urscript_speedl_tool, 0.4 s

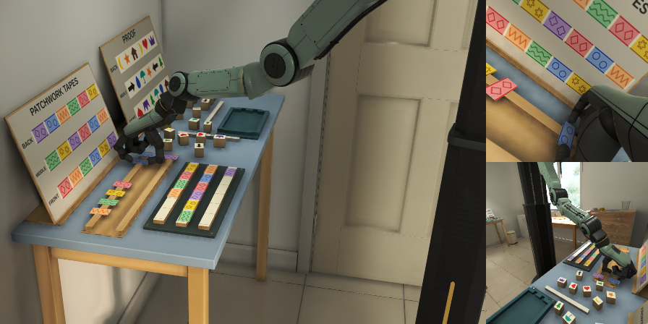R -265 759 1559, -1 100 0, -98 -1 20, 26, tips 22 25 129, 23 88 131, 8 52 89, -13 49 80. Base. Camera 1565, 1 43 90, 100 -3 0

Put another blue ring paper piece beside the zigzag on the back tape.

speedl(in_tool([-0.001, 0.000, 0.001, 0.00, 0.00, 0.00]), a=5)
rq_move(213)
set_thumb([0.000, 0.013, 0.000])
set_index([0.000, -0.013, 0.000])
set_middle([0.000, 0.000, 0.000])
set_ring([0.000, 0.000, 0.000])
set_base([0.000, 0.000, 0.000])
